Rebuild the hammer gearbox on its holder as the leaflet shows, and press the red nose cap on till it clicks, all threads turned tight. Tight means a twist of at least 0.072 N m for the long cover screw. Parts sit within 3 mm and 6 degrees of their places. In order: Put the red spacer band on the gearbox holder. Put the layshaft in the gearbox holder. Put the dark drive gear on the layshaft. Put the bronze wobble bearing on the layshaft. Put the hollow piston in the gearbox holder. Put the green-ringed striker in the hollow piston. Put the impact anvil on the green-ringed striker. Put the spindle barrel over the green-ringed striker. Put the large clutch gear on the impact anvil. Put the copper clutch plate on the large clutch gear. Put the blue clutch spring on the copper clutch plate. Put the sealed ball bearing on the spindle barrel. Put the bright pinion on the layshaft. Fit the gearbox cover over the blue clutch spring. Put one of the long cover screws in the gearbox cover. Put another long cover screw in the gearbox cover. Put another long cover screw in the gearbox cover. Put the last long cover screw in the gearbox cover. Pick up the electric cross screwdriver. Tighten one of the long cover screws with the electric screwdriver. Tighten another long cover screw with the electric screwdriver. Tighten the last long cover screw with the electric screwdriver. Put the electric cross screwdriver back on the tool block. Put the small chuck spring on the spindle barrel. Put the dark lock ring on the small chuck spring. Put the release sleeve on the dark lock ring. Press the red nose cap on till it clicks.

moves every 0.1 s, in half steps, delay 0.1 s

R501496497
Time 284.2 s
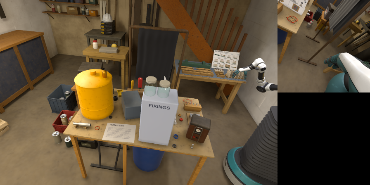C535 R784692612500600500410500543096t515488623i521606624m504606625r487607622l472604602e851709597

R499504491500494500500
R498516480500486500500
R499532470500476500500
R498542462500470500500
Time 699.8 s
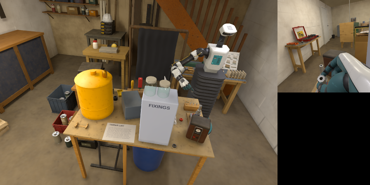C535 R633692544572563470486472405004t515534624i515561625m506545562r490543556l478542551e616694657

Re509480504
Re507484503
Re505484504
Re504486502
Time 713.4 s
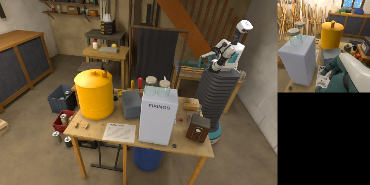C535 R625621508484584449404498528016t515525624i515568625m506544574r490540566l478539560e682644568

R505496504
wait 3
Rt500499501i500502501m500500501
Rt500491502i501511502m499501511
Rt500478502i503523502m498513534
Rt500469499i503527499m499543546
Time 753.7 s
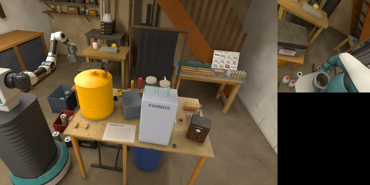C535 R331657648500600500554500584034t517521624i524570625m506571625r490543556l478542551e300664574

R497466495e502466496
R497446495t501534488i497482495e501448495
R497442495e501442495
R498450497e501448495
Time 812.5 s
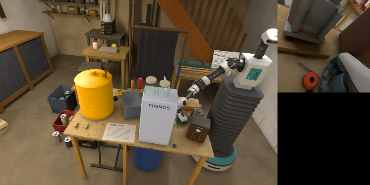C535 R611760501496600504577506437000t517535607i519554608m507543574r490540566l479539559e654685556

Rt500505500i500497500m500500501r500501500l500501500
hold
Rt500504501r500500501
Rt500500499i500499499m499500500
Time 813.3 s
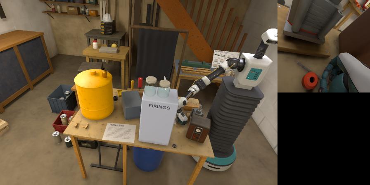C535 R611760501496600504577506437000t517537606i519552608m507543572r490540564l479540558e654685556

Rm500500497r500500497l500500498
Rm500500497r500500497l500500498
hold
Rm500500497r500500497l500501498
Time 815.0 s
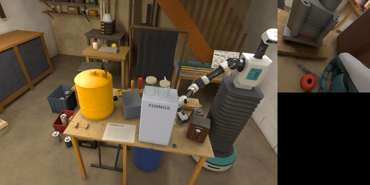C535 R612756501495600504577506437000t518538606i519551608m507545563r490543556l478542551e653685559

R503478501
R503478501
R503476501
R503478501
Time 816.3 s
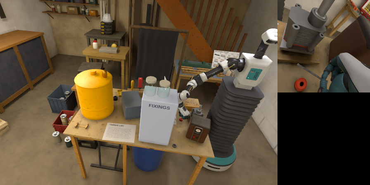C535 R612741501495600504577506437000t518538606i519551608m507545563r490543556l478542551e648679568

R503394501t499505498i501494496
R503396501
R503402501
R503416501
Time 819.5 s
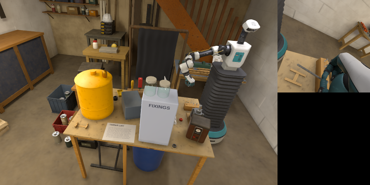C535 R638707580495600503585506448000t518538606i519551608m507545563r490543556l478542551e655658657

hold
hold
hold
hold
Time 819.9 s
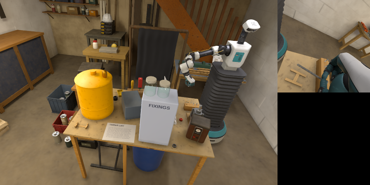C535 R639707579495600503585506448000t518538606i519551608m507545563r490543556l478542551e655658658

hold
hold
hold
hold
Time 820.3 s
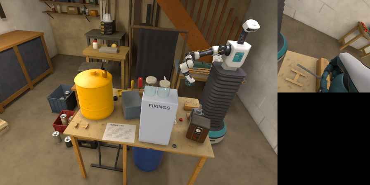C535 R638707580495600503585506448000t518538606i519551608m507545563r490543556l478542551e655657658

R503498486493500504500
R504496475485498509500
R505496462476496514500
R503496454471496517500
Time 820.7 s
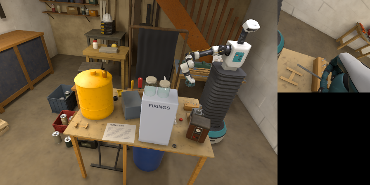C535 R639707576491600496586506449000t518538606i519551608m507545563r490543556l478542551e655657659

R503498447467496519500
R502498445465496519500
R504500444465496519500
R503500447467496519500
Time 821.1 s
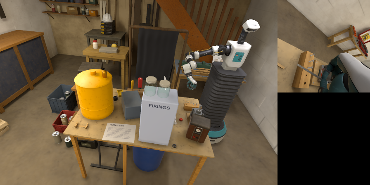C535 R638707564479594473586505450000t517538606i519551608m507545563r490543556l478542551e655657660

R503500447467496519500
R504500444466496518500
R504500444466496518500
R504500444466496520500
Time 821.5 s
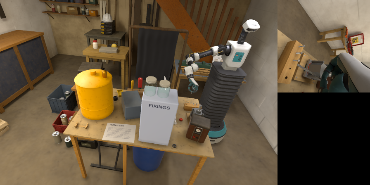C535 R638707551469582451587504451000t517538606i519551608m507545563r490543556l478542551e657663660

R502500445466496520500
R502502445467496519500
R502502445467496519500
R503502442467496519500
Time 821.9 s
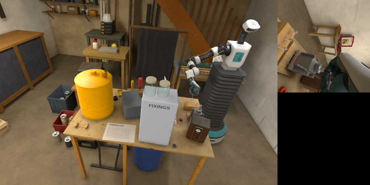C535 R638707539461563433588505453000t517538606i519551608m507545563r490543556l478542551e661673657

R504502444466496518500
R502502445465496519500
R502502445467498519500
R502502445469498518500
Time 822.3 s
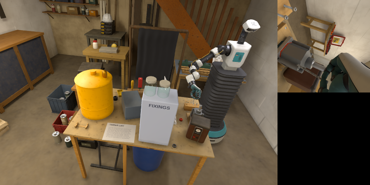C535 R638708527456539419589505454000t517538606i519551608m507545563r490543556l478542551e668683650

R503500454474496515500
R502500468479496512500
R502498485488498507500
hold
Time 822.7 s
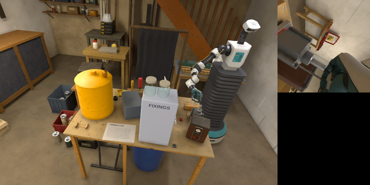C535 R638708517455520413589506455000t517538606i519551608m507545563r490543556l478542551e673687641

hold
hold
hold
R504498502
R503502505
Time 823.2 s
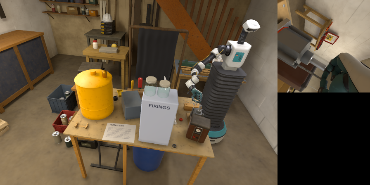C535 R638708517455519413589506455000t517538606i519551608m507545563r490543556l478542551e674687641

R503502505500504500500
R504502502500508500500t499504498i501493495
R505500501500510500500
R504500500500510500500
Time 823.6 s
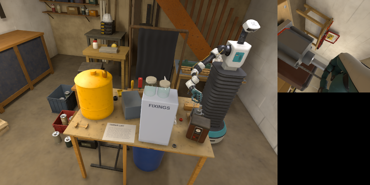C535 R638709518453520414588506453000t517538606i519551608m507545563r490543556l478542551e674688642

R504500500500510500500
R504500502500510500500
R504500502500510500500
R504500500498510501500
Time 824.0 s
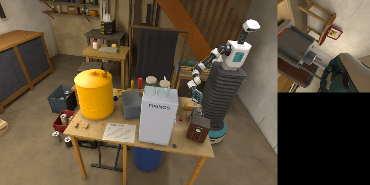C535 R637710518447520418584506447000t517538606i519551608m507545563r490543556l478542551e677691642

hold
hold
hold
R503496501502502499500
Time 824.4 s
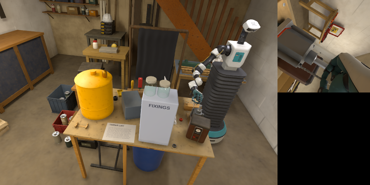C535 R637710518443519420582506443000t517538606i519551608m507545563r490543556l478542551e679692642

R503498501502504499500
R504502500502506499500
R503508501
R503520501
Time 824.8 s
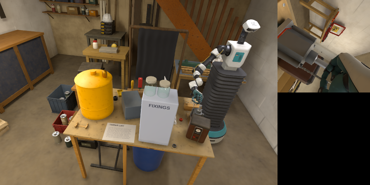C535 R637711518441521422581506441000t517538606i519551608m507545563r490543556l478542551e680693642

R503532501
R504540502
R504540502
R503538501
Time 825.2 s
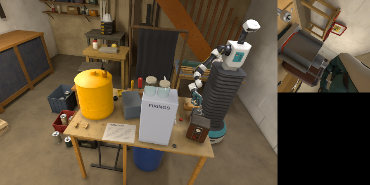C535 R637718517441521422580506441000t517538606i519551608m507545563r490543556l478542551e682694640

R503532501
R504518502502500499500
hold
hold
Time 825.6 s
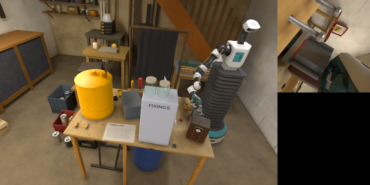C535 R637725517441521422580506441000t517538606i519551608m507545563r490543556l478542551e683695639

hold
Rt500502499i501497497
Rt501500500i500499500
Rt500498500i500502500
Rt500495500i499504500
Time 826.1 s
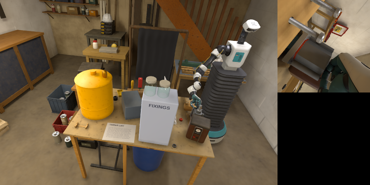C535 R637725517441521422580506441000t518537606i519551608m507545563r490543556l478542551e683695639

Rt499490501i498513500m500500502r500499502l500499501
Rm500497504r500496503l501497503
Rt500496500i499507500m500498507r500499505l501498505
Rt500501500m500499507r500499503
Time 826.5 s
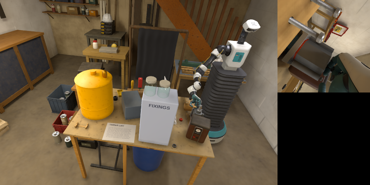C535 R637725517441521422580506441010t517528607i518563608m507543566r490540558l478539553e683695639

R503482501m500501506r500501505l500500502
R503458501m499501504l500500502
R504434502r500501503
R504422502r500500502l500500502
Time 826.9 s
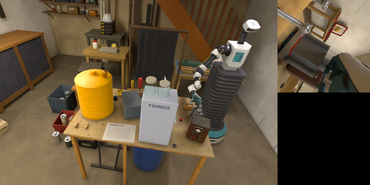C535 R637720517441522422580506441008t517530607i518564608m506543573r490541564l478539557e682695639

R502414503500502500500
R505412504500504500500l500500502
R509436511499510498500r500499501
R513482522500522496500l501500501
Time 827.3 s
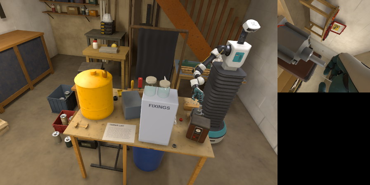C535 R637704518439522423579506439008t517530607i518564608m506543573r490541565l478539559e679693642

R517518529501530495500
R521526532500532493500
R518526531499532494500
R519530533500536493500
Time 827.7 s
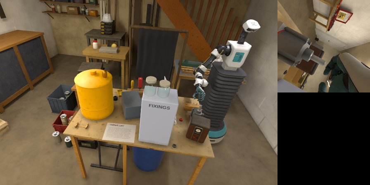C535 R640707524427526437566503425008t517530607i518564608m506543573r490540566l479539559e686699646

R520532534500538493500
R522532536500538493500
R520532537500538493500
R519530535500538493500
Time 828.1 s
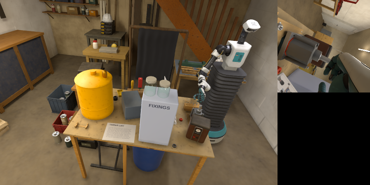C535 R643714532414531458544500410008t517530607i518564608m506543573r490540566l479539559e697706648

R517532536500540493500
R516532535500540493500
R516532535502538492500
R518532534502538492500
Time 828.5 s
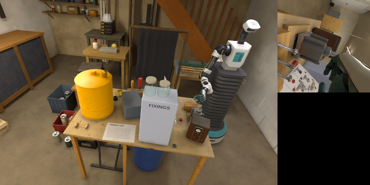C535 R646722541408537484517499401008t517530607i518564608m506543573r490540566l479539559e706710648

R516530535502538492500
R516526530501532495500
R512518523500524496500
R506510515501514497500
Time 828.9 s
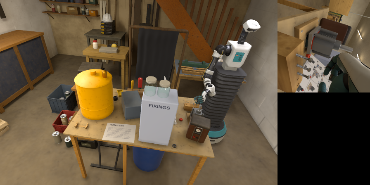C535 R649729548409541506493500400008t517530607i518564608m506543573r490540566l479539559e714712645

hold
R503498501
hold
hold
R500510500t500499499i500501499
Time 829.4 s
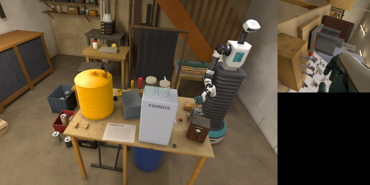C535 R649730550410542510489500401008t517530607i518564608m506543573r490540566l479539559e715713644

R500524500
R499532503
R501530502m500500501
R501528502
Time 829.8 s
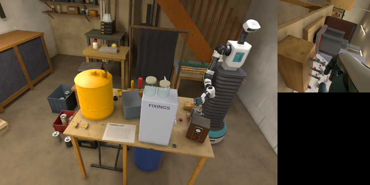C535 R649736550410542510489500401010t517529606i518565607m506543574r490540566l479539559e715713644

R503522501
R503512501
hold
hold
